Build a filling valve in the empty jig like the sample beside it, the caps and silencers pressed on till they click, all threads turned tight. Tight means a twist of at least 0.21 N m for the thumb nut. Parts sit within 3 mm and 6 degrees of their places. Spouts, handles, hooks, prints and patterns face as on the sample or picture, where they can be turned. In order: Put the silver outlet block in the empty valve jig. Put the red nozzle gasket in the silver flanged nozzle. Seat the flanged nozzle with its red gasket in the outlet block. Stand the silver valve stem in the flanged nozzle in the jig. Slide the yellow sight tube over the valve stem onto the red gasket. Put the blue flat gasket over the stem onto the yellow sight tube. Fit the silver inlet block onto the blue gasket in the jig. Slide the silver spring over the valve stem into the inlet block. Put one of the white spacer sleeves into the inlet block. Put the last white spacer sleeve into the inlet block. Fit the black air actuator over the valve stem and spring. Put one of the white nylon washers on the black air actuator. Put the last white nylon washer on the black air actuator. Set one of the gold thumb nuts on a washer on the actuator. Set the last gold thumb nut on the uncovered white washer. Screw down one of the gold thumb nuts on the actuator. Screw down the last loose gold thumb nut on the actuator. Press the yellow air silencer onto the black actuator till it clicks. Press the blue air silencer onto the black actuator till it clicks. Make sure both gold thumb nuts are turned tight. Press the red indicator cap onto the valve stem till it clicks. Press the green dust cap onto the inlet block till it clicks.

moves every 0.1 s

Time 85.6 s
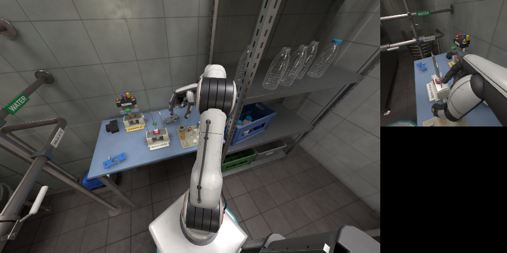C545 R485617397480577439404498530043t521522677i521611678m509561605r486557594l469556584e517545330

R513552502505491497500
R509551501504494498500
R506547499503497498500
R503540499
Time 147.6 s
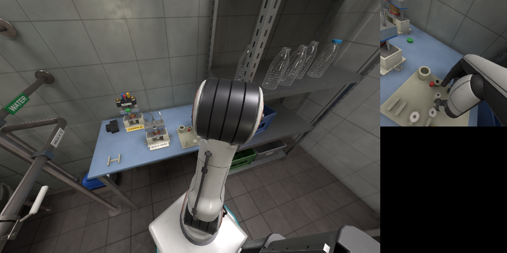C545 R509648404481598491460500592023t521535676i521598678m509561606r486557594l470555585e515532296

hold
hold
R500507500t500506500i500495500
R500514499
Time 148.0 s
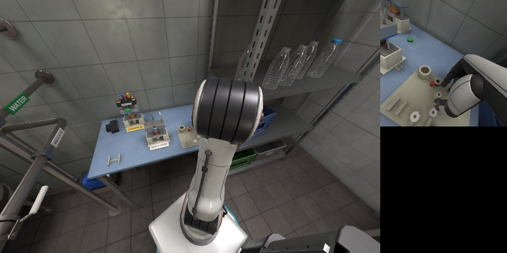C545 R509650404481598491460500592019t521538676i521595678m509561605r486557594l470555585e515532297

R500515499i500495500
R500511500t500503499i500496499m500501499l500500499
R500506500t500501500i500498500m500501500l500501500
Rt500503499i500496499m500500499r500500499l500500499
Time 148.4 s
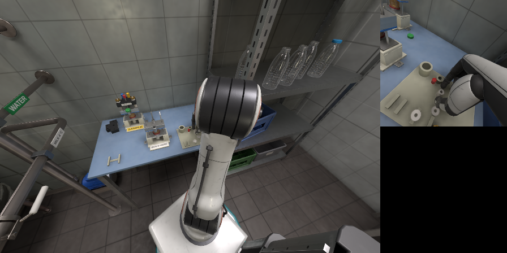C545 R509655404481598491460500592014t521542676i522591678m509562605r486557594l470556584e516532300

Rt501508498i501491498m500500496r500500496l500501497
Rt500501500i500499500m500500501r499500500l501500500
Rt500497501r500500502l500500502
Rt500499502i500500502
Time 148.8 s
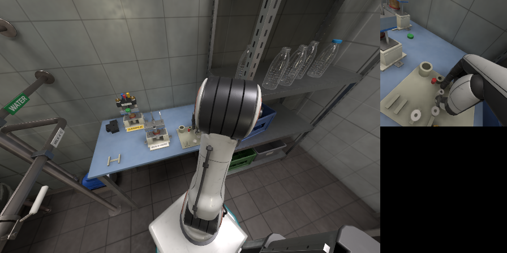C545 R509654404481598491460500592011t521544676i522589678m509562605r486557594l470556585e516532300

Rt500502501i500497501
Rt500504500i500495500
Rt500505500i501493500
Rt500505500i501494500
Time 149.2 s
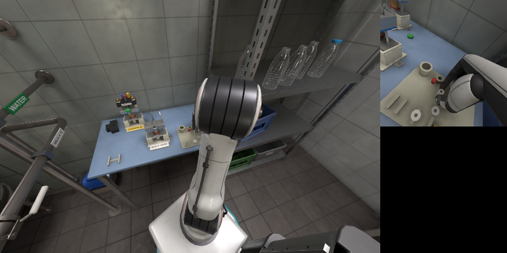C545 R509654404481598491460500592003t522548677i523583679m509562606r486557594l469556585e516532300

Ri501494500
Rt500502499i500496498m500500499r500500499l501500499
Rt500507498i501492497m500500496r500501497l501500497
Rt501512496i502489496m500499495r500500496l501501496
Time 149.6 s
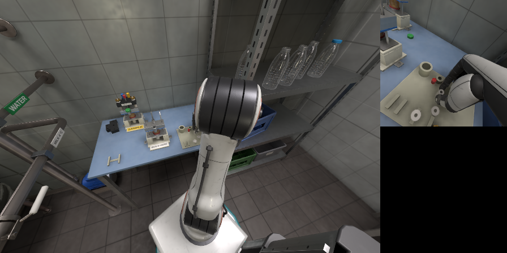C545 R509654404481598491460500592002t521548677i523581678m509562603r486557592l470556583e516532300

Rm500500495r500500496l501501496
Ri502488496m500500495r500500496l501501496
Rm500500496r499500496l501501497
Rm500500496r499500496l500501497
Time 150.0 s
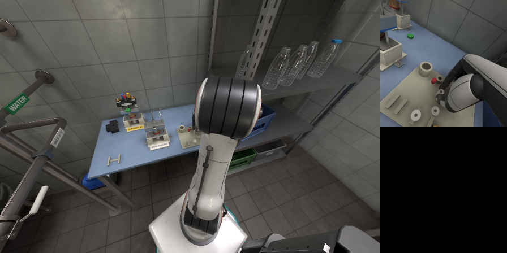C545 R509654404481598491460500592001t522549676i523581678m509562597r486557587l470557578e516532300

Rt501511497m500500496r500501496l500500497
R499497499m500500496r500501496l500501497
R499487499m500500496r500501496l500501497
R499475499m500501496l500501497
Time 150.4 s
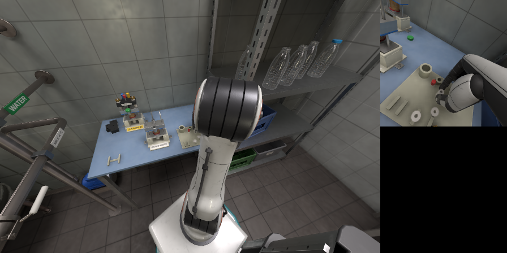C545 R509651403481598491460500592001t522549676i523581678m509562592r486558582l469558574e515532298

R497463499500499500500r500502498l500501498
R493454498
R487451497500497500500m500501499r499502499
R481450496500496500500
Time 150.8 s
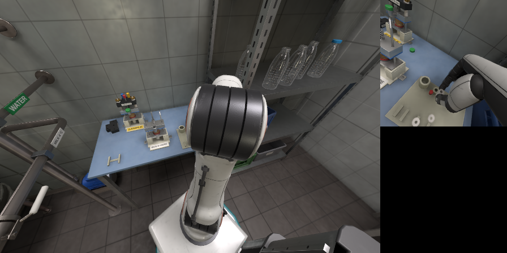C545 R505631403481598492457499590002t522549676i523581678m510564590r486560580l469559573e512530289

R475452494499495500500
R469454492499493500500
R465458492499492501500
R462461492499492501500
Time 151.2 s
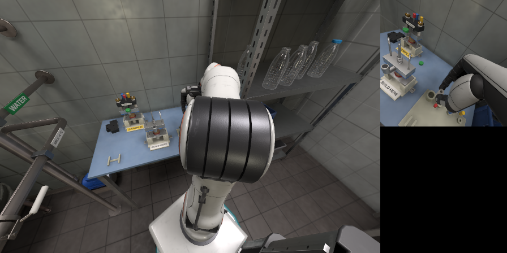C545 R491612400482598490449500586002t522549676i523581678m510564589r485560580l469559573e510530280

R458464491499491501500
R456468490500491501500
R454472489500491501500
R452475489499490501500
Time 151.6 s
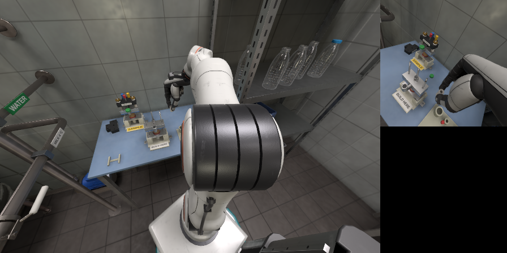C545 R472598395484598487438500578002t522549676i523581678m510564589r485560580l469559573e510530277

R451479489499490501500
R449482489500489501500
R448486488500489501500
R450491488500490502500t502512497r500501499
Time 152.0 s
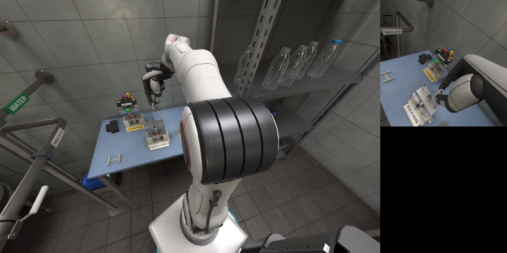C545 R450591390487598485426501567002t522549676i523581678m510564589r485560580l469559573e510530280

R457498490500491502500
R465504492500493502500
R478511495500496502500
R489515497500498501500
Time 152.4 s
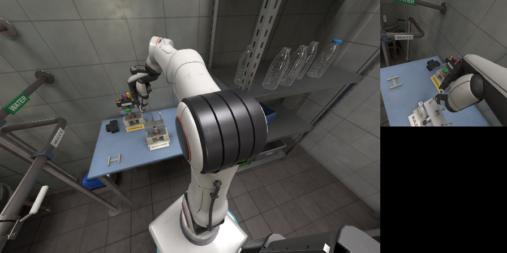C545 R437594387488598483420501560002t522549677i523581678m510564589r486561580l469559573e509530284

R497511499
hold
R501499500500500501500
hold
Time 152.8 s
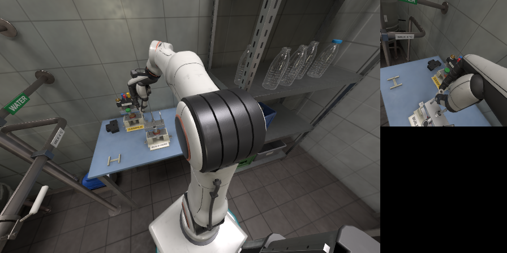C545 R436596387488598483420500559002t522549677i523581678m510564589r486561580l469559573e509530285

R501500500
R501502500
R501504500
R501505499
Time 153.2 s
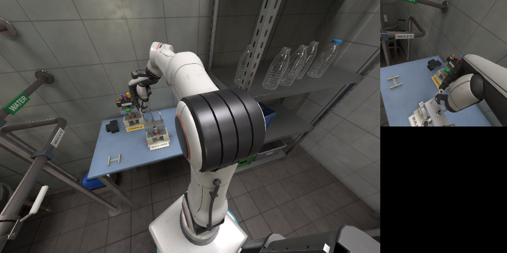C545 R436597387488598483420500560002t522549677i523581678m510564589r486561580l469559573e509530285

R501505499
R501504500
R501503500
R501504500
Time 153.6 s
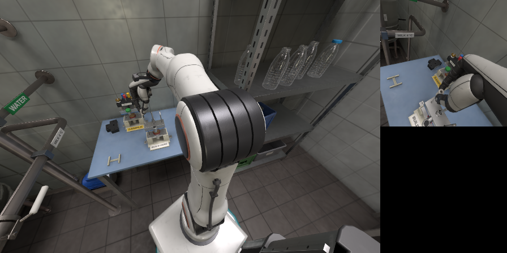C545 R436599387488598483420500560002t522549677i523581678m510564589r486561580l469559573e509530285

R501504499
R500503499
hold
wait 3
R501499500
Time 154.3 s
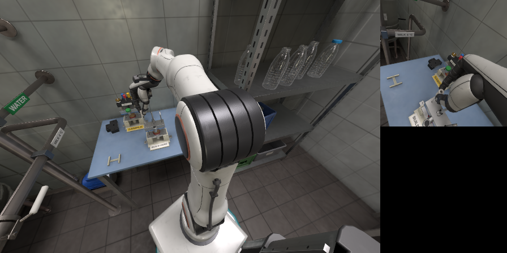C545 R436600387488598483420500560002t522549677i523581678m510564589r486561580l469559573e509530285

R502499500t502511497i501489497
hold
hold
hold
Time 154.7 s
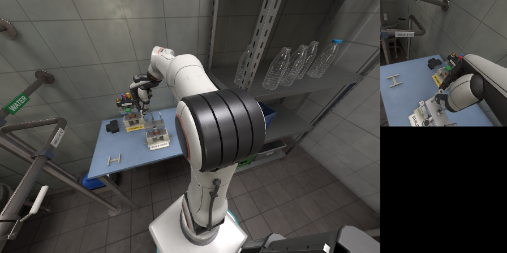C545 R436600387488598483420500560002t522549677i522581679m510564589r486561580l469559573e509530285

R500508499
R500518499
R500526500
R501528500
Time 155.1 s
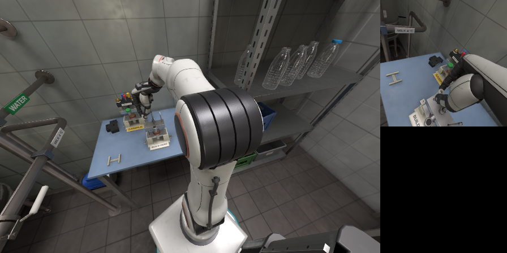C545 R436609387488598483420500559002t522549677i522581679m510564589r486561580l469559572e509530286

R501526499
R501522499
R501516500
R501511500
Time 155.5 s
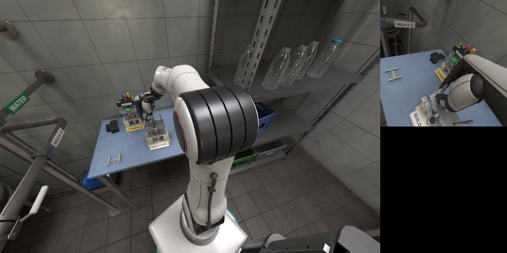C545 R436618387488598483420500559002t523549677i522581679m510564589r486561580l469559572e508530287

R501505499
hold
hold
Rt501506498i501494498
Rt500499500i500499500
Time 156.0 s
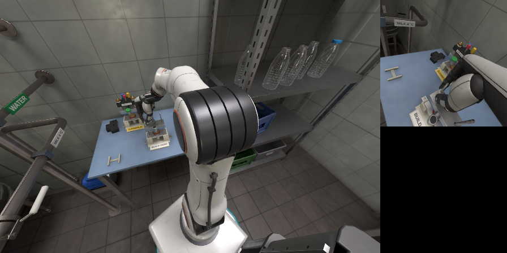C545 R437619387488598483420500560003t523549676i522582679m510564589r486561580l469559572e508530288

Ri500501500
Rt500499500i500502500
Rt500498500i500502500
Rt500497500i499503500
Rt500495500i499507499m500498504r500499502l501498503
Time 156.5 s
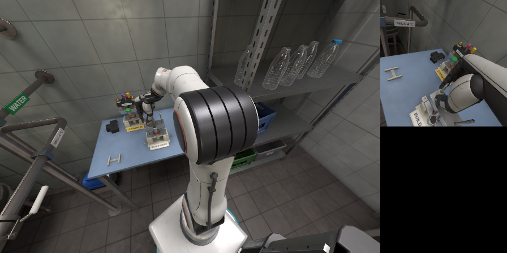C545 R437619387488598483420500560007t522546677i522584679m510564589r486561580l469559572e508530287

R500500500t499497500i499505499m500499505r500497509l501497505
Rt499499500m499499510r500499507l501497508
Rm499500507r500499503
Rr500500503l500500504
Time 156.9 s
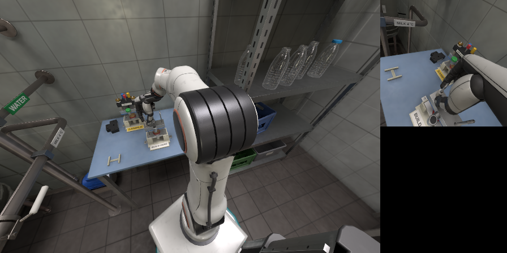C545 R436619387488598483420500560012t521543677i522590678m509562599r486559587l469556580e508530288

Rm500500503
Rm500500503r500500503l501500503
Rm500500503r500500503l501500502
Ri501499500m499500503r500500503l501500502
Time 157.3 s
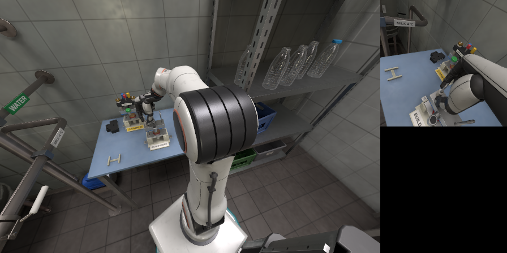C545 R436619387488598483420500560012t521543677i522590678m509562602r486558591l470556584e508530288

R501496499m499500503r500499502
R501492499r500499502
R500488500
R500486500
